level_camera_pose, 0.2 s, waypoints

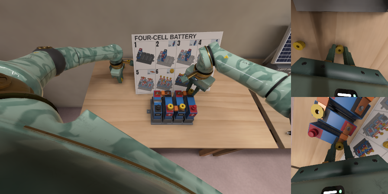R 219 501 345, 0 100 1, -66 -1 76, 25. L -157 628 521, -1 100 0, -16 0 -99, 24. Base. Camera 647, 0 85 53, 100 0 0
R555625336500600501434499576025 L461657380499600500484500401024 B500500500

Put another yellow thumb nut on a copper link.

R555625336500600501442499582000 L461657380499600500484500401000
